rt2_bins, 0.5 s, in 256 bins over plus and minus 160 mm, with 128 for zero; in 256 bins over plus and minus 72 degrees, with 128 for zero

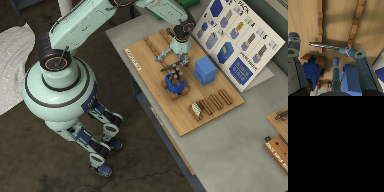R 392 298 868, -7 -3 -100, 90 43 -8, 76, tips 0 -99 138, 16 9 147, -17 10 147. Base. Camera 619 -594 2067, -22 47 -86, 94 34 -6

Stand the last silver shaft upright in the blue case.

0 129 132 129 127 128 163 112 128 124 125 128 128 128 128 128 128 128 128 128
